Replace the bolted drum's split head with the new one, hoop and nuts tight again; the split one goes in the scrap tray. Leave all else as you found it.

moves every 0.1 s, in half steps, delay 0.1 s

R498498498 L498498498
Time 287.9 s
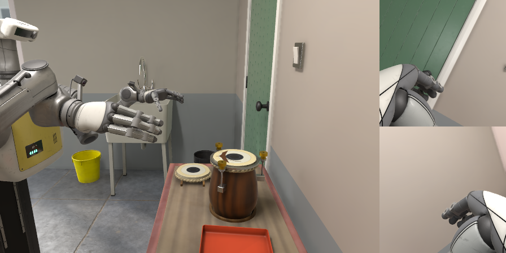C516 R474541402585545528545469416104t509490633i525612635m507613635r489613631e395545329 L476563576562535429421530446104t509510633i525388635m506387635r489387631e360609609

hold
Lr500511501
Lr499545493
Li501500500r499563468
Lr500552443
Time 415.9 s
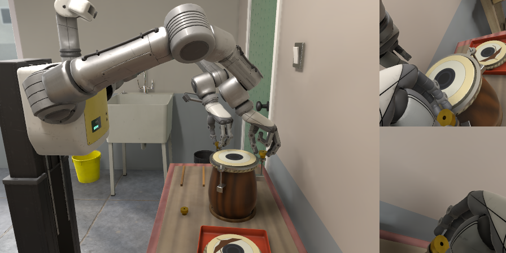C516 R560585477500600499598500481031t515527634i526575636m507576635r489546562e495491413 L525585499500600500437500577021t516468634i526431635m507431635r489454560e490500596

R499498494502406502500i499501500m499500500r500498507 Lt499490498
R503498490504422500500r500499505 Lt499490498
R516498466504456498500r500500503 Lt499490497
R527498453502486500500r500500502 L498498500t499490497m500504499
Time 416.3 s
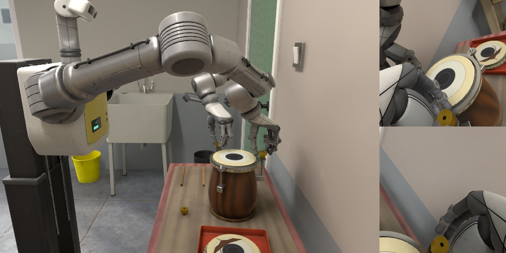C516 R560585475500600499590500544036t514525634i526577636m506577635r489543570e493500395 L525585499500600500437500577021t516468634i526431635m507431635r489454560e490500597

R524500485e506522497 Lt499490497
R512500531 Lt499490497
R489500558 Lt499489497
R469498560 Lt499489497
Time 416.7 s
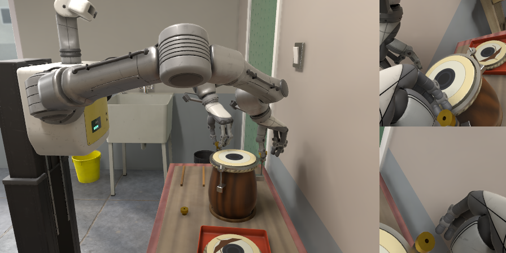C516 R565585475500600499589501546037t514524634i525577636m506577635r489543571e495502398 L525585499500600500437500577021t516468634i526431635m507431635r489454560e490500596

R455496548 Lt499489497
R456498521t501506500 Lt499490497
R466500488t500502500 Lt499490497
R483500460 Lt499490497m500505498
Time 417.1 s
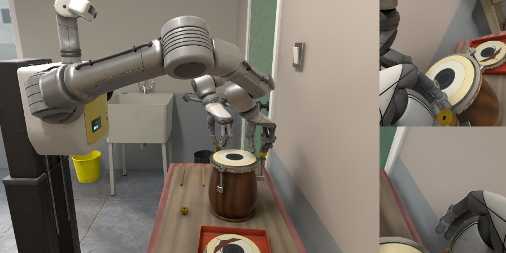C516 R557585482500600500589500546035t514525634i525577636m506577635r489543571e494497400 L525585499500600500437500577021t516467634i526431635m507430635r489454560e490500596

R505498443t500499500 Lt498491497
R525500437500500500500 Lt498491498
R536500449m499492498e497524474 Lt498492498i499507498
R539500471i499495499m500494499 Lt498492498
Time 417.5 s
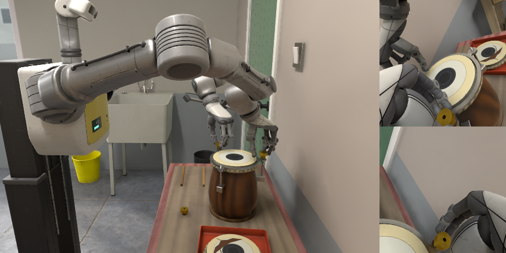C516 R560585472500600500589500546039t514525634i526581636m507578636r489543571e492500393 L525585499500600499437501577021t516467634i526430635m507430635r489454560e490500597

R529500509m500499500 Lt498491498
R513498541 Lt498491498
R489498558 Lt499490497i499506499
R469496560 Lt499491497
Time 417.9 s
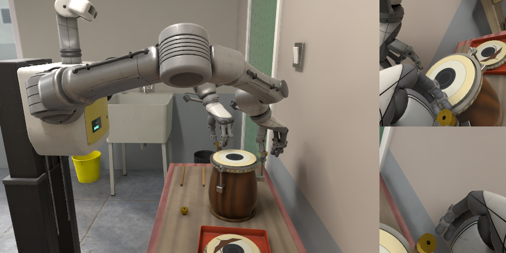C516 R565585474500600500589500546037t514523634i525576635m506576635r489543571e495501398 L525585499500600500437500577021t516467634i526431635m507430635r489454560e490500596

R455496548 Lt499491497
R456498521t501506499 Lt498491497
R466498488t500502500e493488491 Lt498491498
R481498460e489496471 Lt498492498
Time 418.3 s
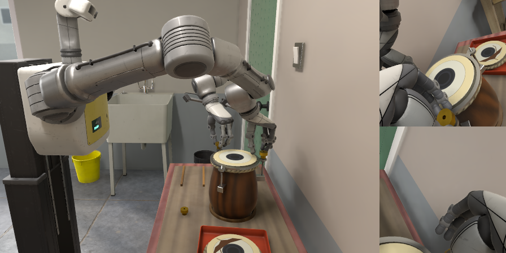C516 R557585482500600500589500546034t514525634i525576635m506576635r489543571e494497401 L525585499500600499437500577021t516467633i526430636m507430635r489454560e490500596

R503498443t500499500e489512459 Lt498492498
R525500437e493526459 Lt498491498
R538502449m499492498e499532472 Lt498493498i498508497m500508497
R536502468m500493498e505532487 Lt498493498
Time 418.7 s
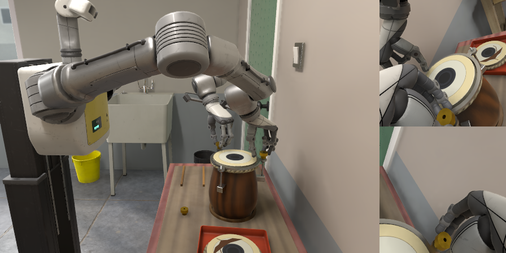C516 R560585472500600500589500546039t514525634i527582636m507578636r489543571e492499393 L525585499500600499437501577021t516466634i526430636m507429636r489454560e490500597

R522500485m500499500e506522497 Lt498492498
Lt498492498i499507499m499507498
Lt499491498m499506498
Rm500501500 Lt499491497
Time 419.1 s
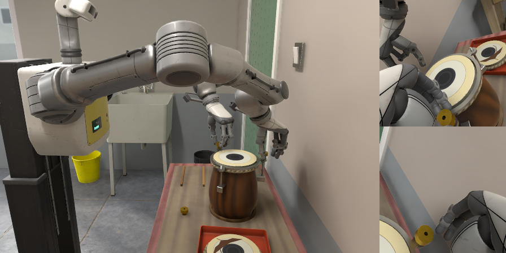C516 R564585468500600500589500546035t514525634i525576635m507576635r489543571e492501393 L525585499500600500437500577021t516467634i526430636m507430635r489454560e490500596

R498496504 Lt498492498i499507498
R504496520 Lt498493498
R506498538 Lt498493498
R490498554 Lt498493498i499506498
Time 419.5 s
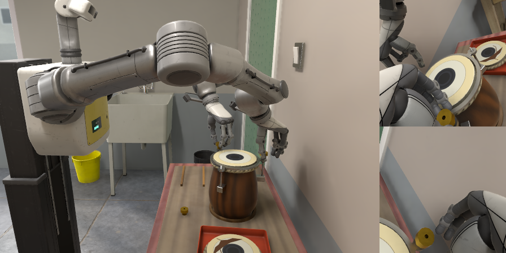C516 R565585471500600500589500546035t514525634i525576635m507577635r489543571e494502396 L525585499500600500437500577021t516467634i526431636m506430635r489454560e490500596

R471498558 Lt498493498
R455498546t501504500 Lt498492498
R454498521 Lt498491497
R464496488 Lt498491498i499507498
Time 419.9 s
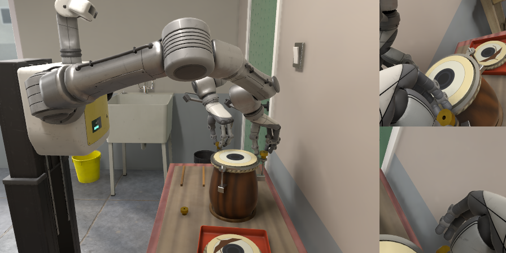C516 R559585481500600500589500546036t514524634i525576635m507577635r489543571e495497402 L525585499500600500437500577021t516467634i526430636m506430635r489454560e490500596

R481498460e489496471 Lt498492498
R505498443 Lt498493498
R525500437m499494499 Lt498492498i498508498
R536502449m499489498 Lt498493498
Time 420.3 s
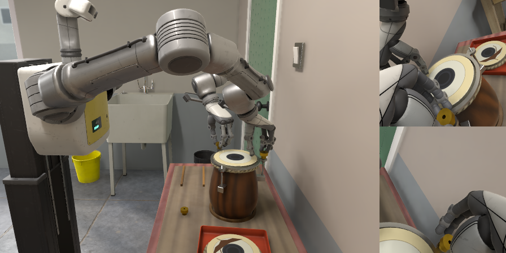C516 R558584474501600500588499547040t514525634i526580636m508584637r489543571e492498394 L525585499500600499437501577021t516466634i527429636m506429636r489454560e490500596

R537502471t500499500 Lt498493498m500507497
R527500509i499495500m500499500 Lt498493498
R513498541i500499500m500501500 Lt498492498
R489498558 Lt498492498
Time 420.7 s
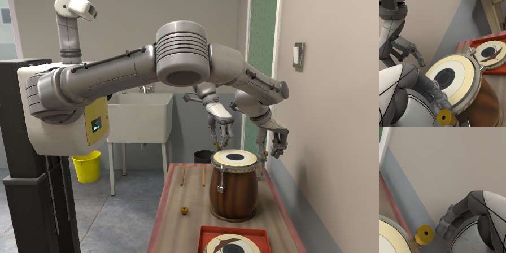C516 R565585471500600500589500546034t514525634i525576636m507575635r489543571e494502396 L525585499500600500437500577021t516467634i526431636m506430635r489454560e490500596

R471496558i500501500m500501500 Lt498492498
R455496546e504478534 Lt498492498
R454498521t501505499e498478516 Lt498492498
R464498488t500502500e493488489 Lt498492498
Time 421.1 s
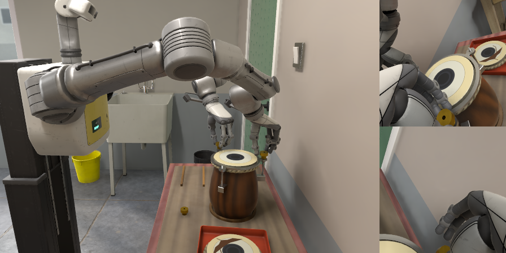C516 R559585481500600500589500546036t514524634i525576636m507576635r489543571e494496402 L525585499500600500437500577021t516467634i526430636m506430635r489454560e490500596

R481498462e488498467 Lt497492498
R505498443 Lt497493498
R527500434 Lt497493498
R536502447m498489498 Lt497493498
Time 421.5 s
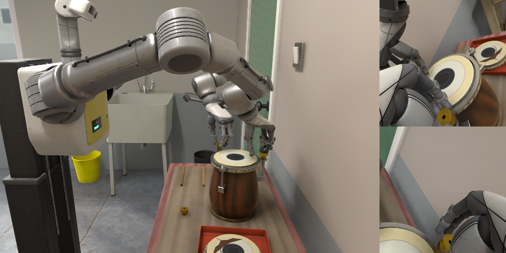C516 R558585474501600500588499547042t514525634i527581636m508585637r489543571e492497395 L525585499500600499437501577021t516466634i526429636m506429635r489454560e490500596

R537502471i499492499 Lt497493498
R527500509i499494499m500499500 Lt497493498
R513500539i500499500 Lt497492498
R489496558m500501500 Lt497492498
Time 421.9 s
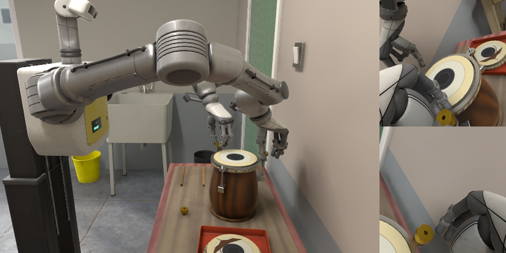C516 R565585471500600500589500546034t514525634i525576635m507575635r489543571e494501396 L525585499500600500437500577021t516467634i526430636m506430635r489454560e490500596

R471496560m500501500 Lt497492498
R457496547e504478534 Lt497492498m501506499
R454498523e498478516 Lt497492498
R464498488e493488489 Lt497492498m500506498
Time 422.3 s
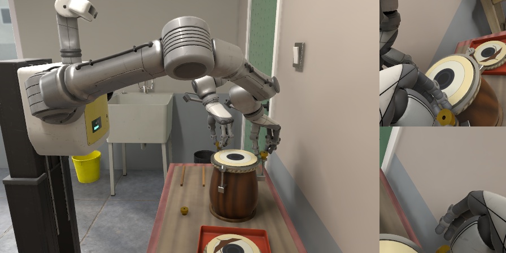C516 R559585481500600500589500546036t514525634i526576636m507576635r489543571e495496403 L525585499500600500437500577021t516467634i526430636m507429636r489454560e490500596

R481498458e488498467 Lt497493498i499507498
R505500441 Lt496495498m500506498
R525500437 Lt496495498i499507498m500505498
R536502449m499488498 Lt496496499m500506498
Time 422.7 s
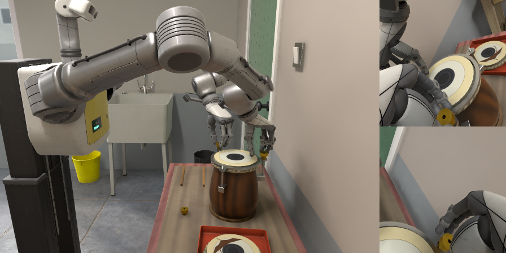C516 R558585474501600500588499547042t514525634i527582636m507585637r489543571e492497395 L525585499500600499437501577021t516466634i526429636m507429636r489454560e490500596

R536502466i498491499 Lt496494498i498509497m500507497
R522500485i499493499m500499500 Lt497493498
Ri500499500m500501500 Lt497492498i499507498m500506498
Lt497491497
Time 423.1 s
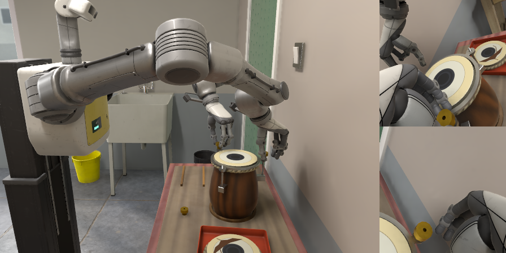C516 R564586468500600500589500546034t514525634i526575635m507575635r489543571e492500393 L525585499500600500437500577021t516467634i526431635m507430635r489454560e490500596

Rm500501500 Lt497491497
Ri500501500 Lt497492498
Lt497493498
R502498514 Lt497493498
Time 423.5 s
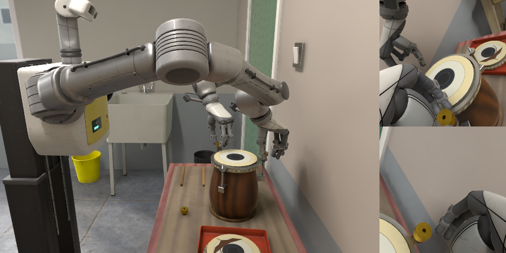C516 R564585468500600500589500546035t514525634i526576636m507576635r489543571e492500393 L525585499500600500437500577021t516467634i526430635m507430636r489454560e490500596

R508498537 Lt497492498
R499498557 Lt497492498
R479498565 Lt497492498
R462496555 Lt497492498
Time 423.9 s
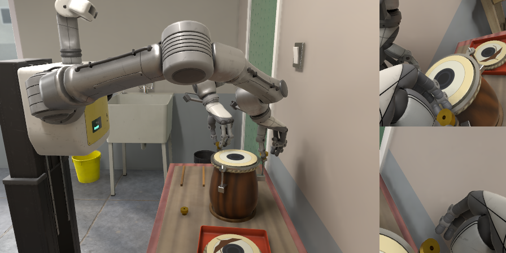C516 R564585478500600500589500546041t513519635i526576636m507576635r489543571e495500401 L525585499500600500437500577021t516467634i526431635m507430635r489454560e490500596

R454498538e501478526 Lt497492498
R458498505e494480503 Lt497492498
R471498473e489490477 Lt497492498
R494498448e489508461 Lt497493498
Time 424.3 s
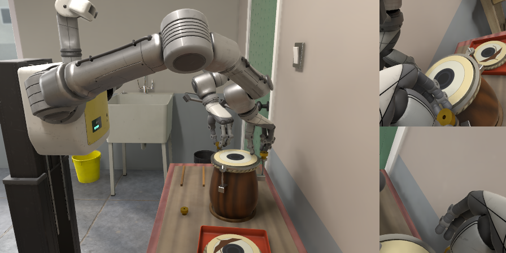C516 R557585480501600500589500546035t514525634i526576636m507577635r489543571e494495402 L525585499500600499437501577021t516466634i526430635m507429636r489454560e490500596

R515498438e491520455 Lt497493498i498508498m500507497
R531502442m499493499 Lt497493498
R539502459i499495499m499491498 Lt497493498
R530500478i498492499m500498500 Lt497493498
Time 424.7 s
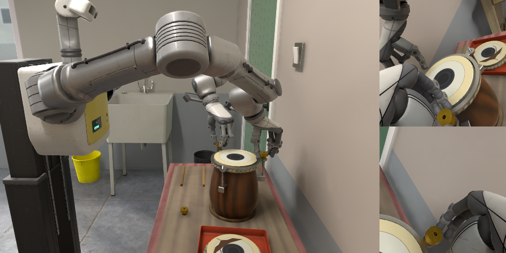C516 R563586469500600500589500546036t514525634i526578636m507576635r489543571e493499394 L525585499500600500437500577021t516467634i526430636m507430635r489454560e490500596

R513498492i500498500 Lt497492498
Rm500501500 Lt497492498i499507498
Ri500501500m500501500 Lt497492498
Lt497492498
Lt497492498
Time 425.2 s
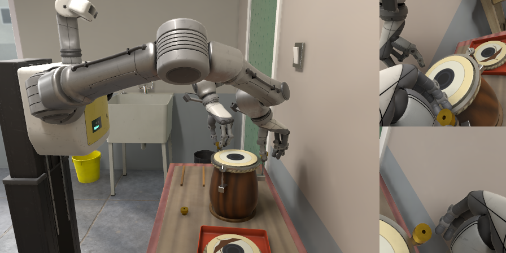C516 R565586468500600500589500546035t514525634i525576635m507576635r489543571e493500394 L525585499500600500437500577021t516467634i526431636m507430635r489454560e490500596

R493498509 Lt498494499i499505499m500504499
R482498532 L496500502500502500500t499498500i500501500m500501500
R472498552t500503500i500498500m500498500 L494500503500504500500t500501500i500499500m500499500
R478498539500504500500t501506500i500495500m500495500 L494500503500498500500
R491496513500506500500m500495500 L496500500500490500500t500501500i500500499
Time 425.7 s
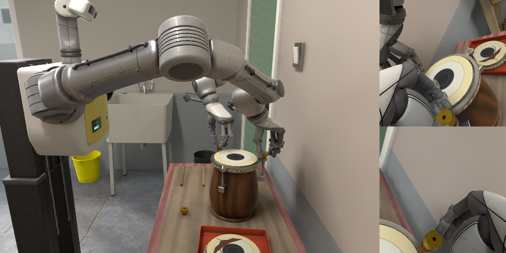C516 R561586476500600500589500546032t515527634i525575635m507575635r489543571e494497399 L525585499500600500438500578024t516468634i526428636m507428636r489454560e490500597

R498498498500500500500t501505500i500495500m500495500 L496500498502486500500t500502500i500500499m500500499
R498498496500496500500t500501500i500499500m500499500 L502500502502488500500t499504500i499498500m500498500
R498498498500496500500t500505498i500499499m500498499r500500499 L525498521t499506500i499495500m500496499r500501504
Rt500507498i500498499m500497498r500500497 L536498536i499495500m500496500r500503507
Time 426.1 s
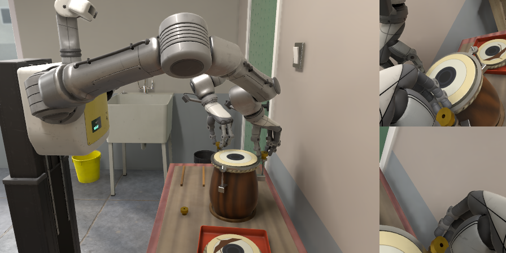C516 R561585476500600500589500546024t515531635i525571635m507572636r489543571e494498399 L526585500500600500431500573029t515471634i526426636m507426635r489454560e489499597

Rt500507498 L507500527m500498500r500503507
Rt500508498i500496499m500496499r500500497 L466500504i500499500r500501506e495492505
Rt501509498r500500497 L447496474t500501500i500501500m500501500r500500504e506486483
Rt501510498r500500497 L446498452r500500503e520490465
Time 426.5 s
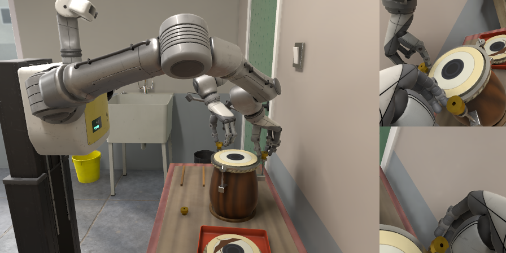C516 R561586476500600500589500546022t516532634i526569635m507570635r489543568e494498399 L526585504500600500431500572038t514474634i525417636m507423635r489456569e488498598

Rt501510498m499496499r500500497 L461498446i500510499
Rt501511497i499496499r500501497 L482500452m500506499
Rt501511497m500495498r500501497 L515500470i500501500m500505499
Rt501510497i499495499m500494498r500501497 L539498493m500501500
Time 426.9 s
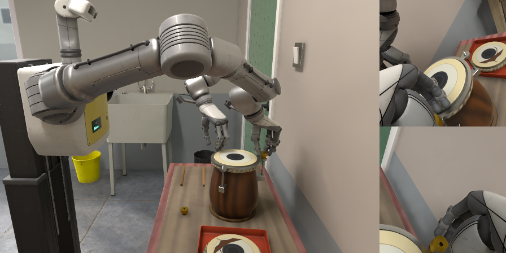C516 R561585476500600500589500546021t516533634i526570635m507571635r489544563e494498399 L520585494500600500431500573035t514475634i525425635m507423635r489457571e493498590

R500498498t500510497r500501498 L549498522i500499500
Rt500510497 L547500543i500499500m500499500
Rt500510497r500502499 L532500553
Rt500510497 L510500547t501492499
